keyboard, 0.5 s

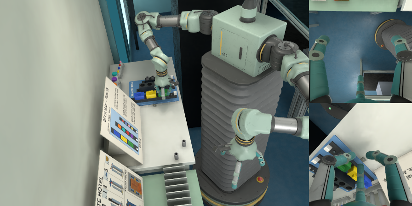R -53 1026 1183, 0 100 0, -90 0 -43, 29, tips 0 -22 146, 20 11 146, -19 11 147. L 218 866 571, 0 100 0, -58 0 82, 142, tips 0 82 147, 71 -41 147, -71 -41 147. Base. Camera 1136, -7 67 74, 99 11 0

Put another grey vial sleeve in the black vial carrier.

R> d35 s116 q5
